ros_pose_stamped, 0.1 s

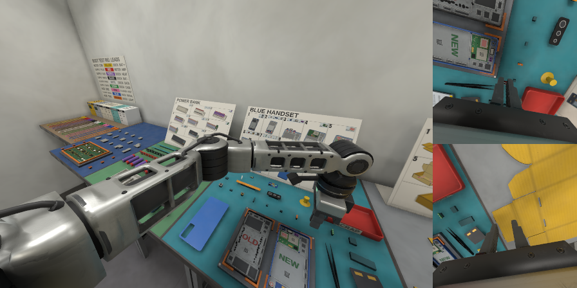R 431 -289 84, 0 0 -100, -18 -98 0, 29. L 478 -61 49, 0 0 -100, 100 -1 0, 7. Base. Camera 119 46 422, 77 45 -46, 50 -87 0
right_pose: {position: {x: 0.4310, y: -0.2888, z: 0.0839}, orientation: {x: 0.996, y: -0.091, z: -0.001, w: 0.001}}
right_gripper: {position: 0.0291}
left_pose: {position: {x: 0.4781, y: -0.0609, z: 0.0494}, orientation: {x: 0.710, y: 0.704, z: 0.002, w: 0.001}}
left_gripper: {position: 0.0068}
base: {forward: 0.0000, left: 0.0000, turn_left: 0.000}

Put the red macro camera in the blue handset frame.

right_pose: {position: {x: 0.4309, y: -0.2888, z: 0.0839}, orientation: {x: 0.996, y: -0.092, z: -0.001, w: 0.001}}
left_pose: {position: {x: 0.4354, y: -0.0500, z: 0.0501}, orientation: {x: 0.710, y: 0.704, z: 0.000, w: -0.002}}
left_gripper: {position: 0.0000}
